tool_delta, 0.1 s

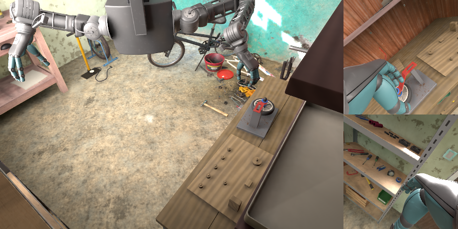R -561 479 757, 12 99 -8, -49 -1 -87, 96, tips 15 -12 123, 21 106 124, 4 106 125, -13 107 122. L 307 668 882, 0 100 0, -67 0 74, 50, tips 15 -15 125, 24 -79 125, 7 -79 125, -10 -40 66. Base. Camera 882, -4 70 71, 100 6 0

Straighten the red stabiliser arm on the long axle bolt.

R500500500 L498526492499500507501t500500500i500500500m500500500r500500500 B500500500
